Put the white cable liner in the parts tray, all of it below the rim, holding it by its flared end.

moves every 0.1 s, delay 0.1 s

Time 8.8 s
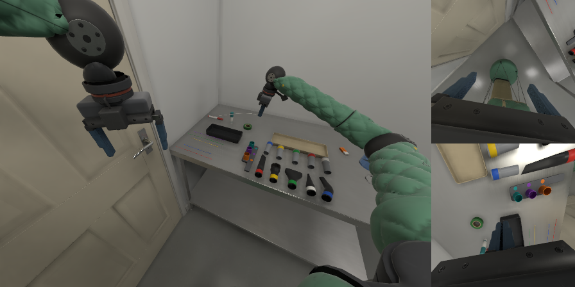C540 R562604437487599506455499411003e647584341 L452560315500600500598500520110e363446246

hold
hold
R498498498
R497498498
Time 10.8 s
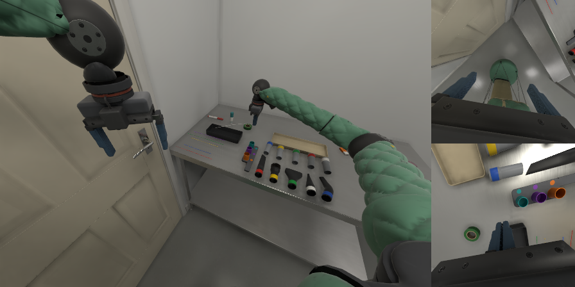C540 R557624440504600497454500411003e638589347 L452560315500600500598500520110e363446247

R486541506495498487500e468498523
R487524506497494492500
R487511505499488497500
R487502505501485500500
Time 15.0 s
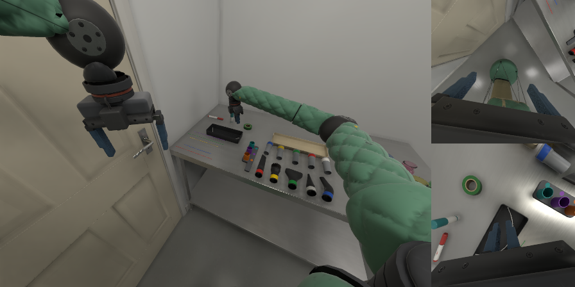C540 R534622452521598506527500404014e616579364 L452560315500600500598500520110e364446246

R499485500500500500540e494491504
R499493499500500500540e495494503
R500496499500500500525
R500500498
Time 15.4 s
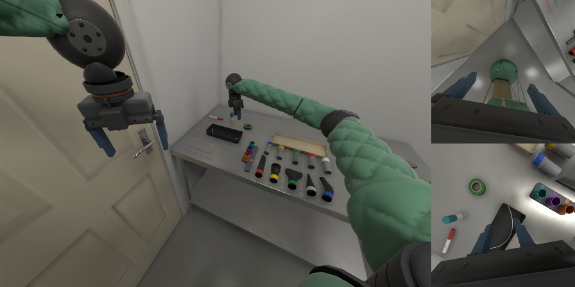C540 R533615452520598506527500404054e615574364 L452561315500600500598500520110e364446246

hold
hold
R499498499
hold
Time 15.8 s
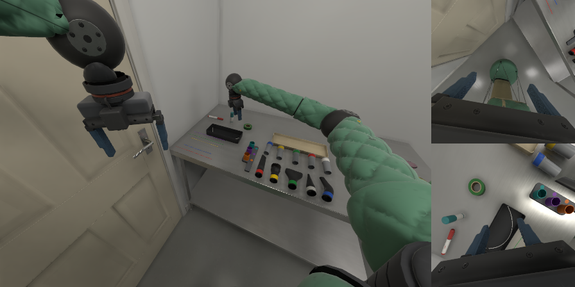C540 R533615452520598506527500404060e615574364 L452561315500600500598500520110e364446246

hold
hold
hold
hold
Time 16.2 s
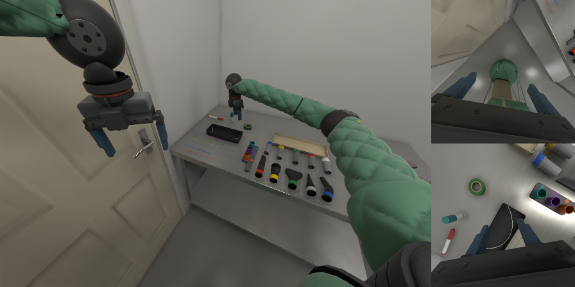C540 R533615452520598506527500404060e615574364 L452561315500600500598500520110e364446246

hold
hold
hold
hold
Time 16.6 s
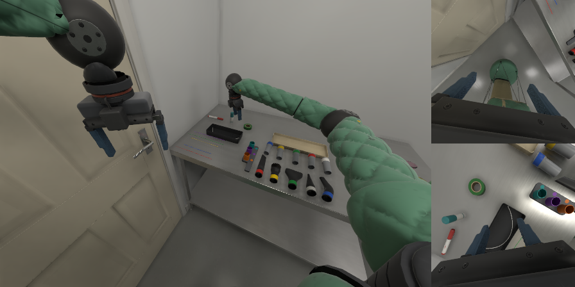C540 R533615452520598506527500404060e615574364 L452561315500600500598500520110e364446246

done
